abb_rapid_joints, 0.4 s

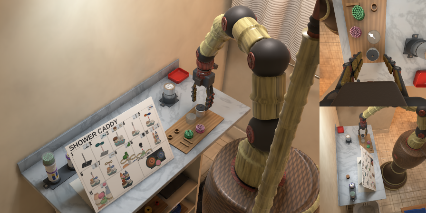R joints 49 24 59 61 0 36 -127, 423 -450 93, -1 0 -100, 98 -21 -1, 70. Torso joints 413. Base. Camera -72 898 1370, 35 -65 -68, -88 -48 1
MoveAbsJ [48.9,24.3,58.8,60.9,-0.1,36.1,-126.7], vmax, fine, tool0;
g_MoveTo 69.5;
Set_torso [413.4];
Set_base [0.0,0.0,0.0];

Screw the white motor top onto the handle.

MoveAbsJ [48.9,27.6,59.2,59.4,-0.1,33.8,-126.7], vmax, fine, tool0;
